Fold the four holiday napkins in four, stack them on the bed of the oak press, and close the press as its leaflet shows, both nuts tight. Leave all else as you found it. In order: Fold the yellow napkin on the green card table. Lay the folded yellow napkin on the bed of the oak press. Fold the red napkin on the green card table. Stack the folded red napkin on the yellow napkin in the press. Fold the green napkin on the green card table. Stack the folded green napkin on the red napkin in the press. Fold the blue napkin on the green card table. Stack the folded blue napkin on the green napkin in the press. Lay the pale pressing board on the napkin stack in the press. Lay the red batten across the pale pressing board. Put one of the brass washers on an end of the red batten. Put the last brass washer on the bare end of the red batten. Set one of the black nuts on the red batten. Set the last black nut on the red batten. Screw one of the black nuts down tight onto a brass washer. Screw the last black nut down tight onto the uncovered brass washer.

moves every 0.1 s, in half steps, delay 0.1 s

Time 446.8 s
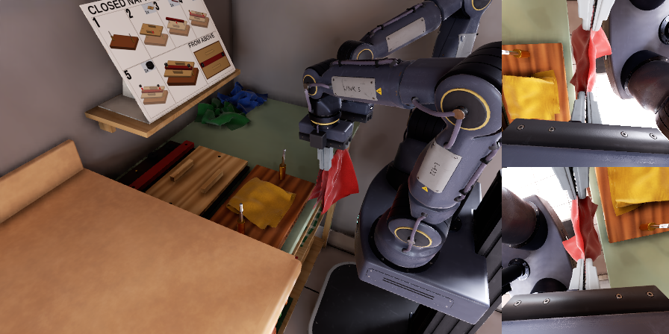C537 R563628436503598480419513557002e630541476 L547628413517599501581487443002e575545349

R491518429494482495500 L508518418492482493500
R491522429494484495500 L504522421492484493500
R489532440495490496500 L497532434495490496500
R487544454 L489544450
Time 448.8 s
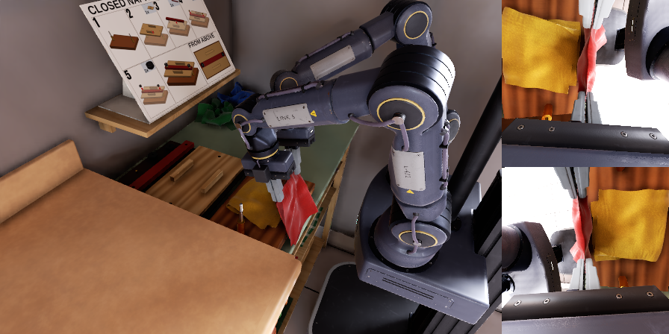C537 R530641426517595473415528544002e591552460 L518641401528596495586472456002e555549358

R471498518499500496500 L472498516499500496500
R475504514498500497500 L475504514498500497500
R480506513498500497500 L480506513498500497500
R480506513498500497500 L480506513498500497500
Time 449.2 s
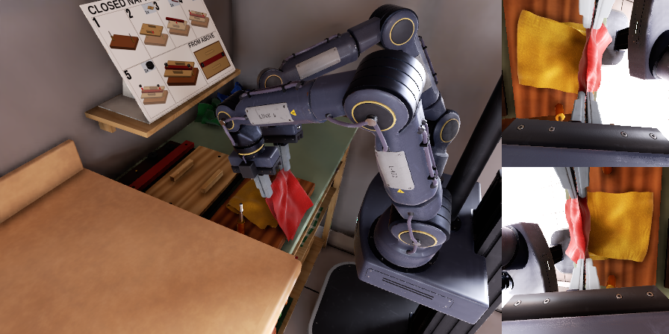C537 R524641429520594472416531544002e585556461 L511641404531595494585469457002e548552361

R480506513498500497500 L480506513498500497500
R480506513498500497500 L480506513498500497500
R480506513 L480506513498500497500
R481506512499500498500 L480506510
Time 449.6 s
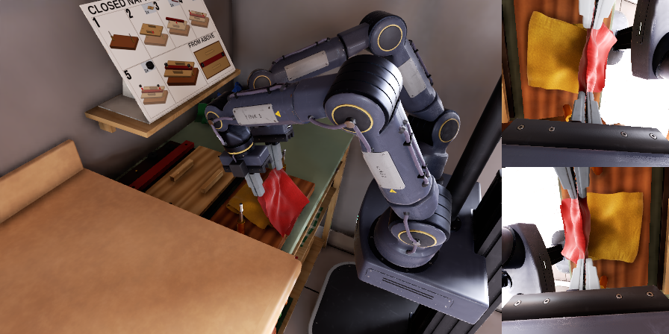C537 R519643432522593470417534543002e580560462 L506643407534594492584466457002e542555365

R491504507499500498500 L489502506499500498500
hold
hold
R503498500
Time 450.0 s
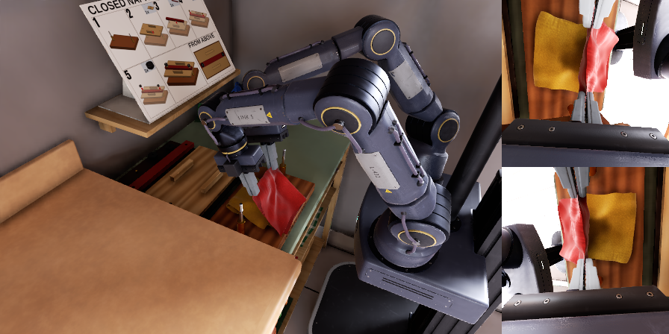C537 R517643433523592470417535543002e577563462 L504644408535593492583465457002e539557367

hold
L501500502
R502500503
hold
R502498503
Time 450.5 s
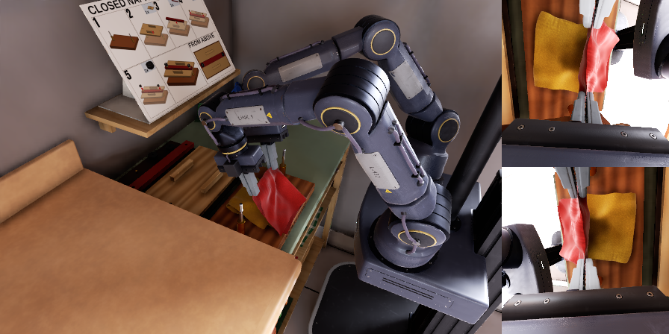C537 R517643434523592470417535543002e577563462 L504644408535593492583465457002e539557367

hold
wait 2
R495508506499500496500 L492506506499500496500
R484516512498500494500 L483514511498500494500
R477522516497500492500 L477520516497500492500
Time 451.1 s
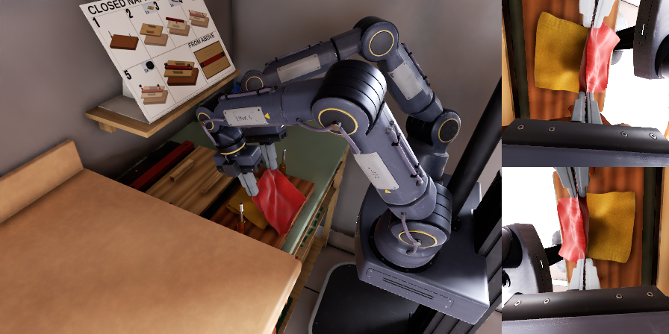C537 R516645434525592469418537543002e576564463 L503645409537593491583463457002e538558368

R478520514495500494500 L478520514495500494500
R480520513495500494500 L480520513495500494500
R480520513497500492500 L480520513495500494500
R483520511497500492500 L483518511498500494500
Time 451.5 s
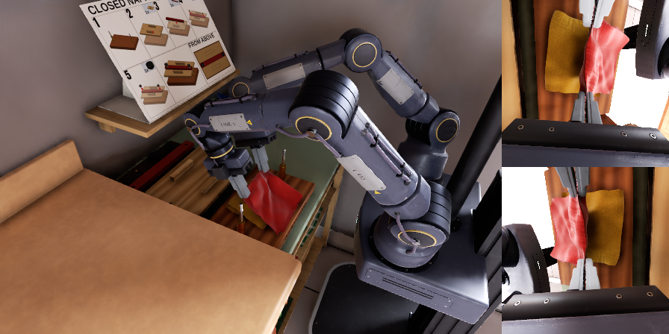C537 R510649437529590467419542542002e569571464 L498649412541590489581458458002e531564373

R489518509495500494500e476534498 L488518507498500494500
R491518507496500495500e478534497 L491518505496500495500
R491520507498500494500e477536503 L491520507496500495500
R491520507498500494500 L491520507496500495500
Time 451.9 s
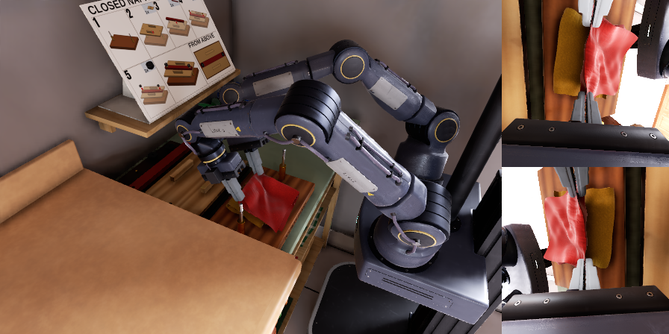C537 R507654439534587465422547541002e563578464 L494654413545588487579453459002e526570377

R491518507498500494500 L491518507498500494500
R491520507496500495500 L491520507497500492500
R492518506496500495500 L492518506
R496510505498500497500 L495510504498500497500
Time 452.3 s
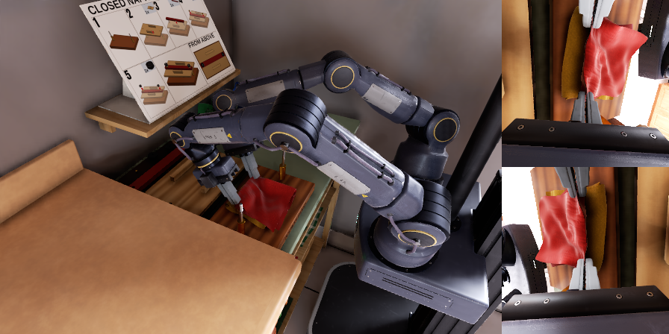C537 R505658440537585463424551540002e559586465 L492658415550585485576449460002e521575380

R501502502
L503498500
hold
hold
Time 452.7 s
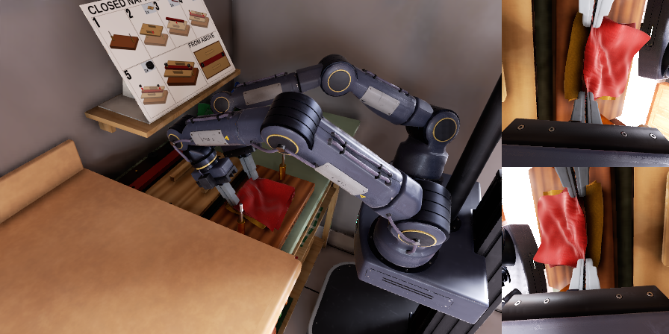C537 R504659441538584462424552540002e558588466 L491659415550585484576448461002e520577382

hold
L502498503
L504496505
hold
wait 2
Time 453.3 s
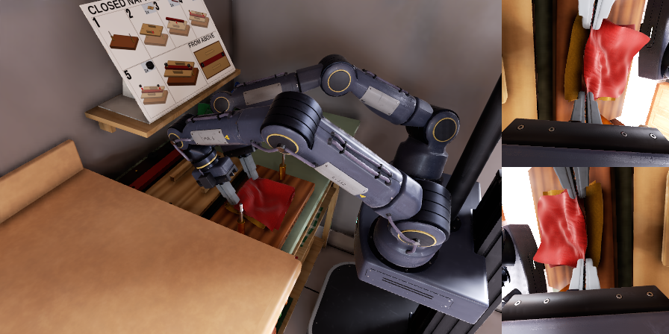C537 R504659441538584462424552540002e558588466 L491659415550585484576448461002e520577382

R501498502500500500511 L501498502500500500511
R501498502500500500516 L501498502500500500516
R501498502 L500498500
R501498502 L500498500
hold
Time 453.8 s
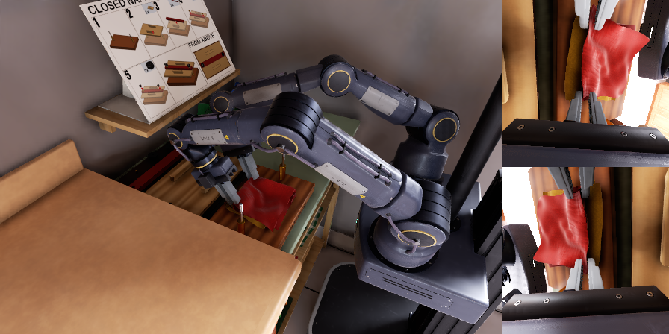C537 R504659441538584462424552540016e557589466 L491659415550585484576448461018e520577382

R503498500500500500504 L501498502500500500504
R503498500
R501498502 L501498502
R500498503 L500498503
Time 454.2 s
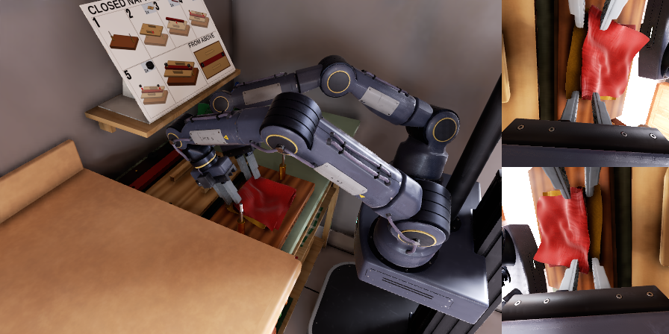C537 R504659441538584462424552540022e557589466 L491659416550585484576448461022e520578382

R498498504 L498498504
R494498505 L494498505
R491500507 L489498506
R486500508 L486498508
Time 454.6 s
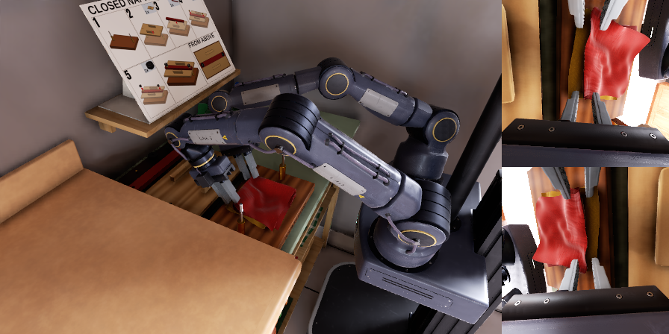C537 R502659442538584462424552540022e557591466 L489659416550585484576448461022e519579383

R486498508 L487498510
R486498508 L487498510
R489496509 L488494507501500502500
R492476506503500508500 L491476505503500508500
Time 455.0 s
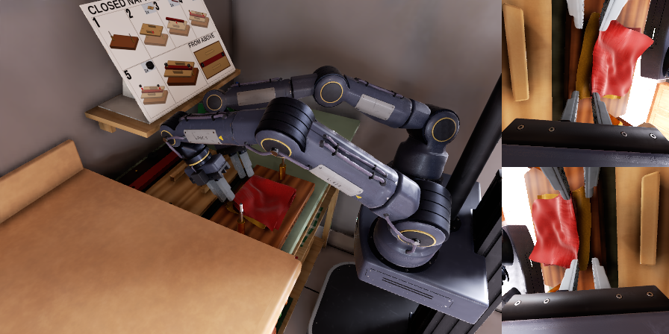C537 R499659443538584462424552540022e554597466 L486659418550585484576448461022e518582385

R498452504507500515500 L497454502507500515500
R503438500509500518500 L501440502509500518500
R501440502509500518500 L501438502509500518500
R500440503509500518500 L500438503509500518500
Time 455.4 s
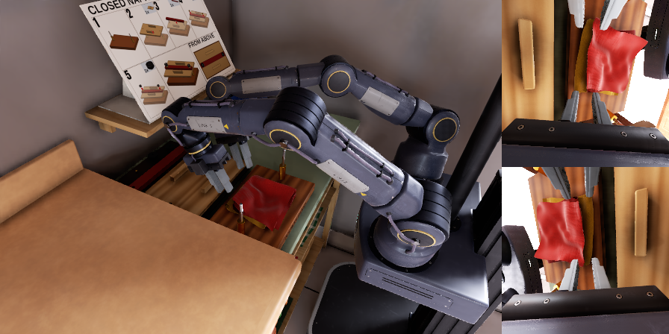C537 R498649444530589467420543542022e557589466 L485649418542590489580458458022e521575382

R500442503508500517500 L500444503508500517500
R501462502506500511500 L501462502504500512500
hold
hold
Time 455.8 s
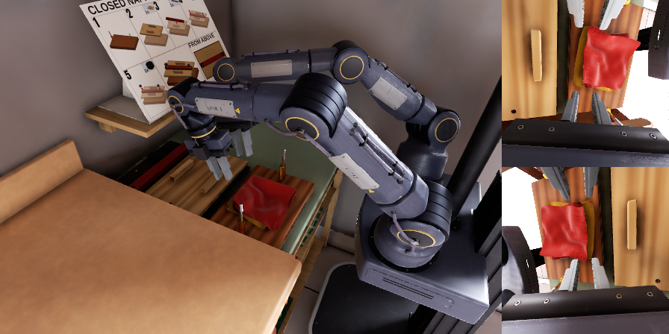C537 R497640444521593471416532544022e563579464 L484640419532594493584468457022e527567378

hold
hold
L503498500
R504498499
hold
R504498499
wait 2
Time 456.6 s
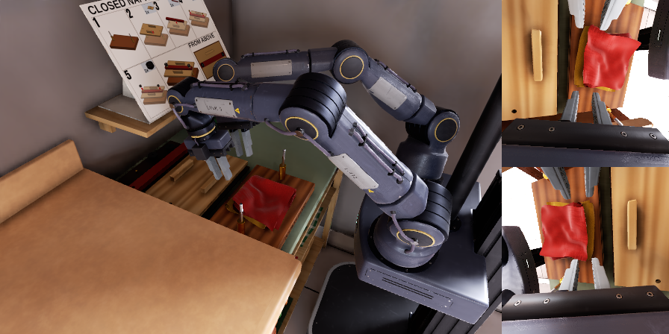C537 R497640444521593471416533544022e563579464 L484640419532594493584468457022e528567378

hold
R532508486512498509510 L508486484503500508505
R560516469524498514519e566418454 L511474469507498515509
R578516460530496520500e580414440 L515464458509498518500
R573520464532496518528 L514466459509498518513
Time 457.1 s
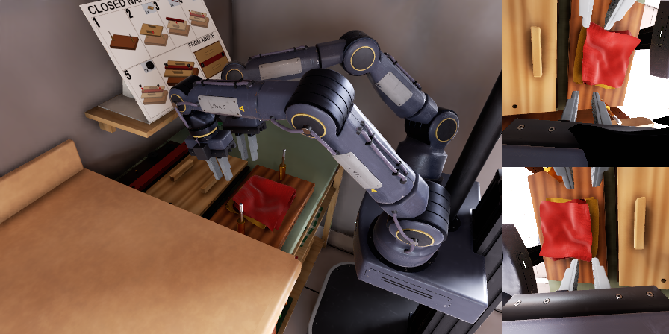C537 R503642441517596479414525545022e570569460 L485638416528596495586473456022e532563374

R571520465531498517500 L512466460509500518500
R571522465531498517500 L512464460509500518500
R552526475520498513500 L512470470507498515500
R523532490 L508478484504498512505
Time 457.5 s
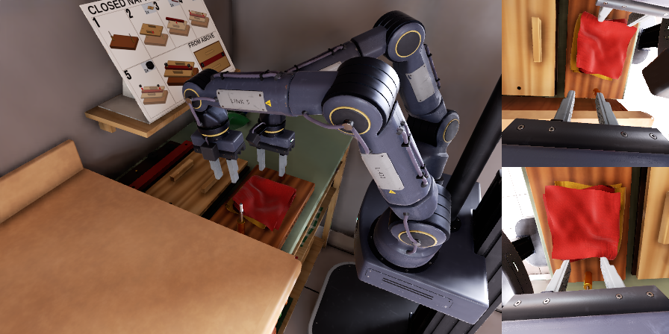C537 R518647433504600501412503547050e586557447 L487631407514599502589488455035e543555364

R507538499 L505484491505500509500
R504540499 L505484491505500509500
R506538498 L507482489503500508500
R507536499 L505482491503500508500
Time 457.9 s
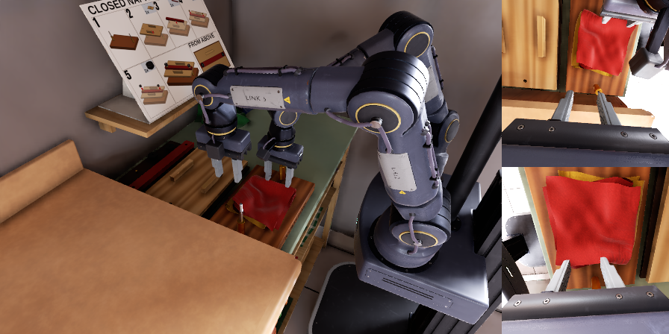C537 R521655431502600505411499546050e587558445 L488627404507600506590496456040e550552360

R506530501 L505488494
R503522500 L503494498501500502503
R503518500
R503518500500500500500e491510489
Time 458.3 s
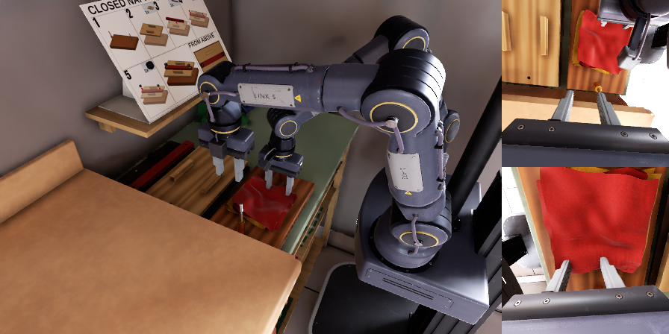C537 R521661431502600505411500546050e584560444 L489625402503600508590500456040e553551358

R503512500
hold
R501484502
R501462502
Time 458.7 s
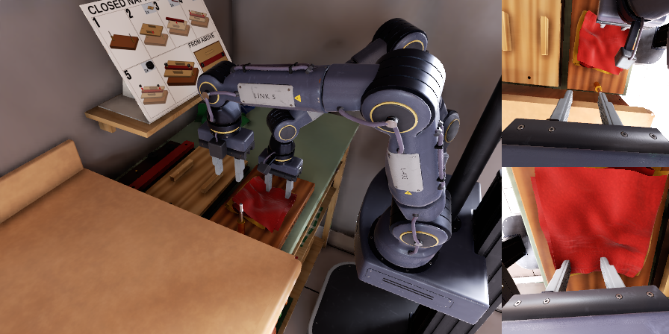C537 R521664431502600505411500546050e584561442 L489625402503600508590500456043e553551358

R501446502
R501444502 L504498502
R501444502
R501448502
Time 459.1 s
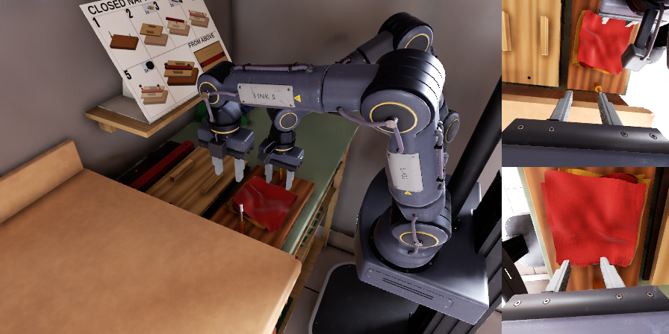C537 R521654431502600505411500546050e587558444 L489625402504600508590500456043e553551358

R501466502
R503486500
R503496500
hold
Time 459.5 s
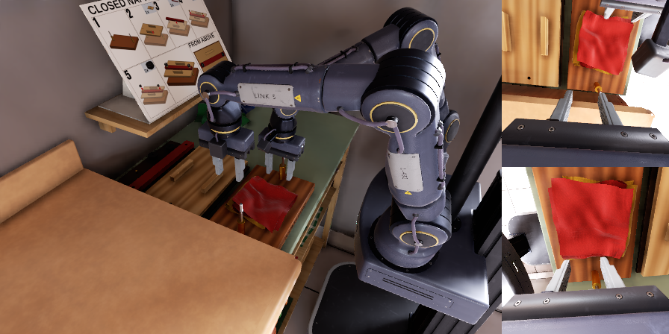C537 R521647431502600505411500546050e589556446 L489625402504600508590500456043e553551358

R500496503
R488482524500502503500 L508498507
R475464547498506504500 L512498516500500503500
R469454562498510507500 L517498522
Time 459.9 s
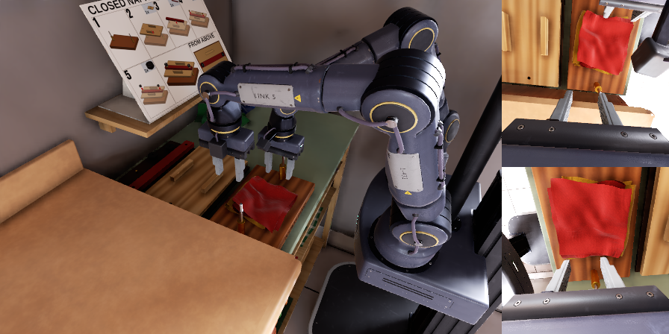C537 R520646433501600505411499547050e589555447 L489625402504600508590500456043e553551358

R468452563498510507500 L517498522500500503500
R468452563498510507500e496498524 L517498519
R471454563498508507500 L517498519
R480480576493510508500 L518498524500500503500
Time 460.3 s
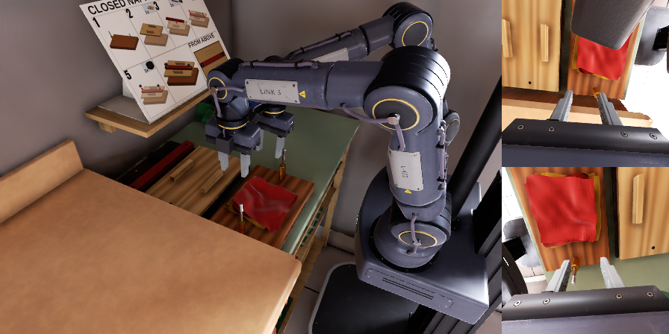C537 R513636445497600503415496553050e589554453 L492625407502600507590502456043e554550358

R493512586491510507497 L518498529
R501532596488510507500 L519498531500500503500
R503532596486510508500 L519498528501500502500
R502532597486510508500 L519498528501500502500
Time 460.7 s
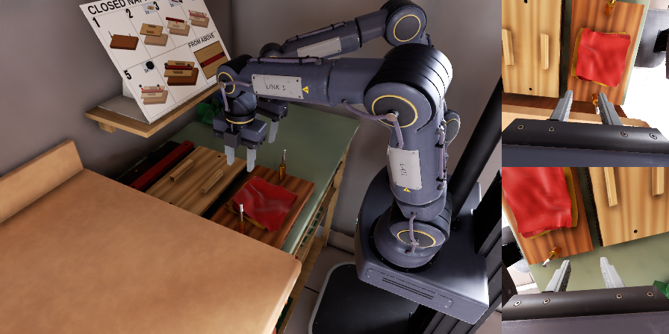C537 R510636463492600497419496559050e589553463 L495625412500600507590503456043e555549359

R502530594488510507500 L520498530501500502500
R502530594488510507500e493512553 L519500528500500503500
R503532596486512508497 L519500528500500503500
R502532597486512508500 L519498528
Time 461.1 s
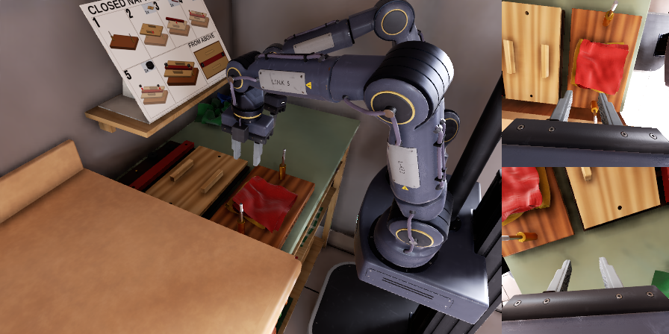C537 R510643483487598488424498565047e589555476 L499625418499600508590505456043e555549360

R499530594488510507500 L520498530501500502500
R491528583491510507500 L519498531502500503500
R481526573493510508500 L518498529501500504500
R473526569495510509500 L516498531
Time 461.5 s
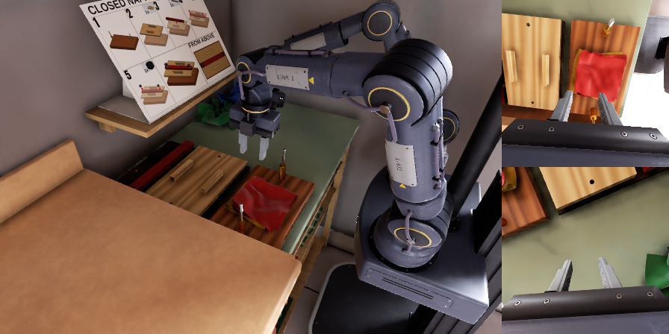C537 R509650502480596480429500571044e586559489 L503625424497600508590506456043e555549362

R471526568493510508497 L517500532501500502500
R473524566493510508500 L517498532502500503500
R474524568493510508500 L518498529
R473524566495510509500 L518498529500500503500
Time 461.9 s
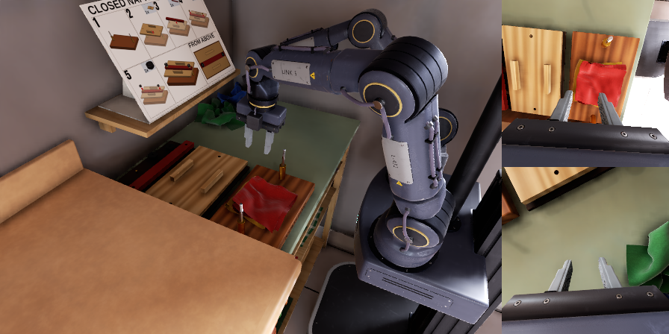C537 R503656517474594477435500576044e582568498 L506625431495599509589508456043e554549364

R475524562496510508500 L515500529500500503500
R483514541496508505500 L512498519
R494504515 L505498506
hold
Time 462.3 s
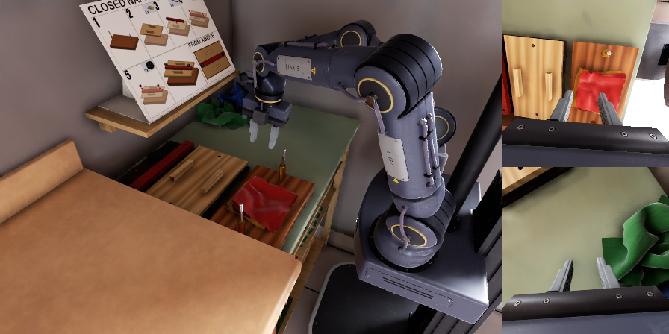C537 R498661530468591475440500580041e578576505 L509625437493599509589510456043e554549367

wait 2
R503498500
hold
R502498499 L502500496
hold
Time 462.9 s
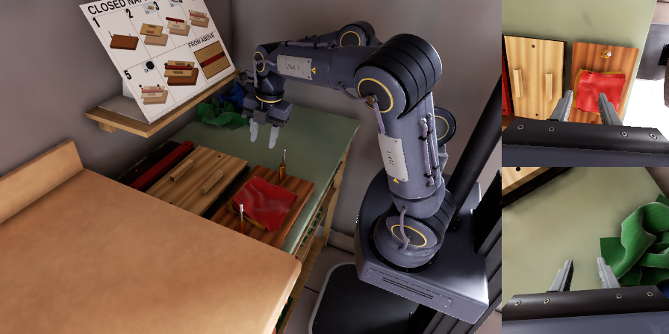C537 R498661530467591475440500580041e578577506 L509625437493599509589510456043e554549367

hold
hold
R486506501500490500500
R469514506502482499500
R462520507502480499500
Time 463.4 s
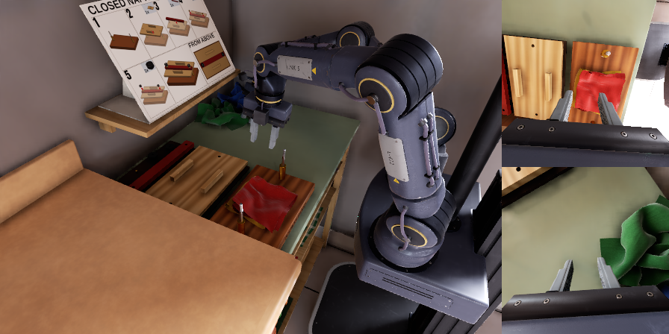C537 R496661530468591475438500579041e577578506 L509625437493599509589510456043e554549367

R464518505501482502500
R466514511501488502500
R467512516
R467510516
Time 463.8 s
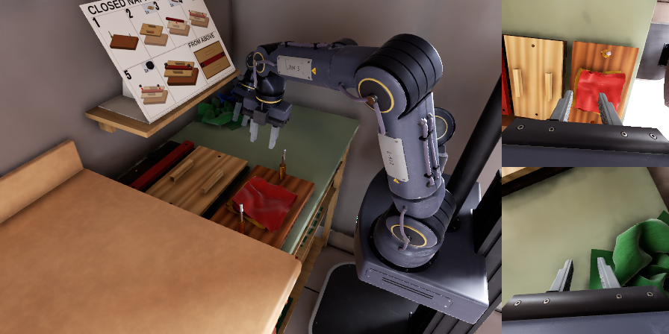C537 R488665532472592472429500570041e570592509 L509625437493599509589510456043e554549367

R469512516
R483512511
R496516505
R503512500
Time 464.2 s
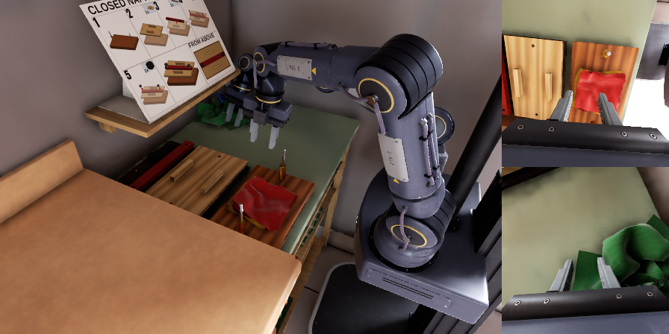C537 R482668535472592472429500570041e565607510 L509625437493599509589510456043e554549367

R504514499
R503508500
hold
R502500499500500500497
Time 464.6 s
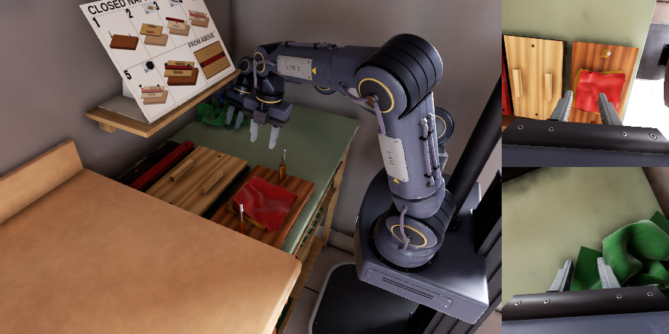C537 R482671536471592472429499570041e565608510 L509625437493599509589510456043e554549367

hold
hold
R503500498500500500496
R503500498500500500509
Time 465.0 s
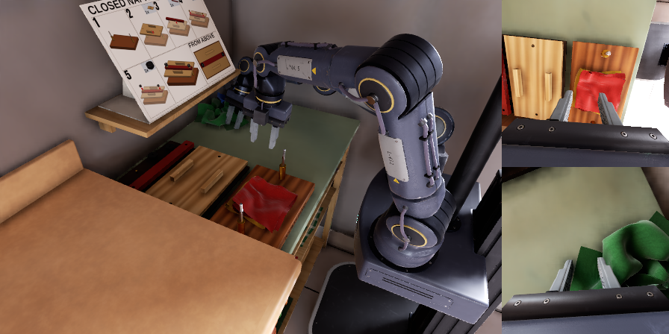C537 R482671536471592472429499570041e565609510 L509625437493599509589510456043e554549367

hold
hold
R503500498500500500496
hold
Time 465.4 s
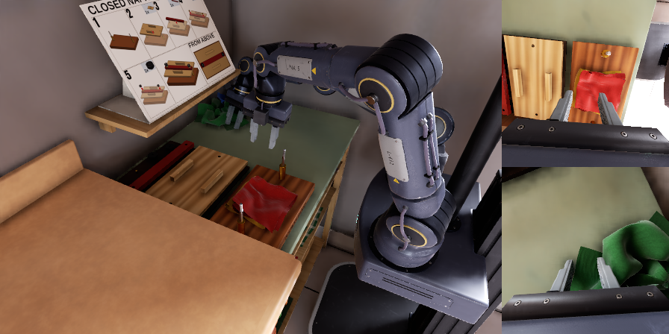C537 R482671536471592472429499570040e565609510 L509625437493599509589510456043e554549367

hold
hold
hold
hold
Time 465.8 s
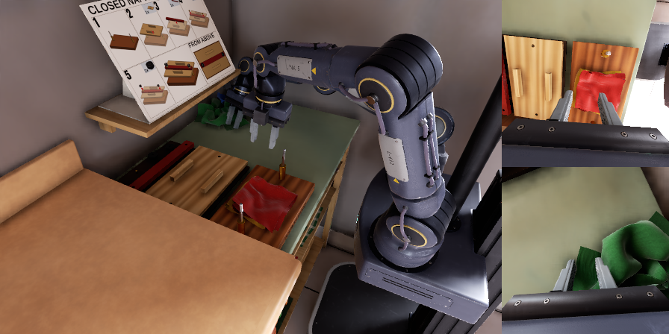C537 R482671536471591472429499570034e565609510 L509625437493599509589510456043e554549367

R503500498499500498494
hold
hold
hold
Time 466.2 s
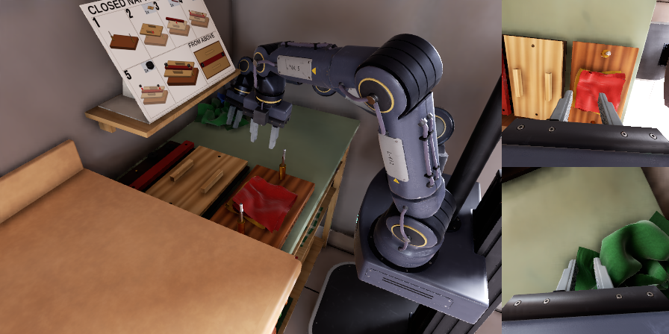C537 R482671536472592471429500570027e565610511 L509625437493599509589510456043e554549367

R503500498500500500494
hold
hold
hold
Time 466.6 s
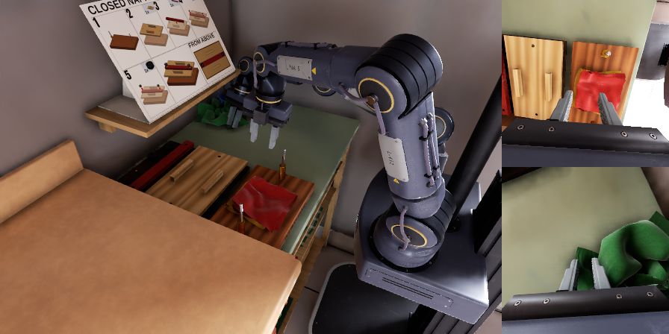C537 R482671536472592471429500570022e565610511 L509625437493599509589510456043e554549367

R505500496500500500495
hold
hold
hold
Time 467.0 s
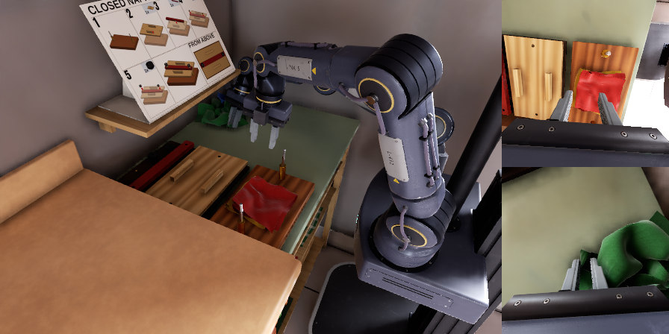C537 R482671536471591471429500570017e565609510 L509625437493599509589510456043e554549367

R502500499500500500494
hold
hold
hold
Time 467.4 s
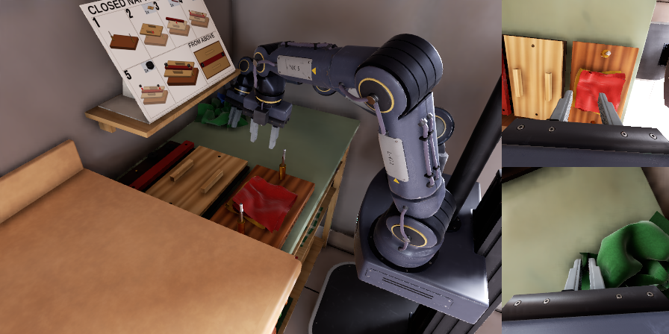C537 R482671536472591471429500570011e565609510 L509625437493599509589510456043e554549367

R504500499500500500496
hold
hold
hold
R503500498500500500495
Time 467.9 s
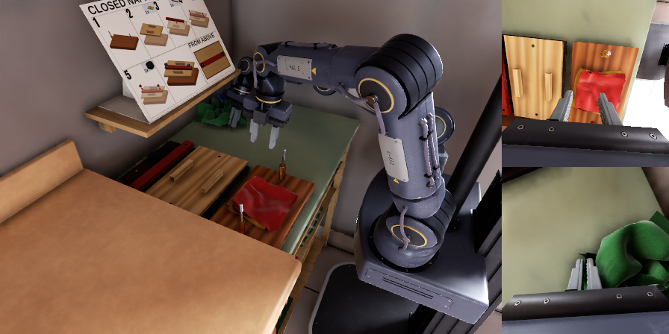C537 R482671536472591471429500570005e565609511 L509625437493599509589510456043e554549367

hold
hold
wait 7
R514494489500498500500
R527488479
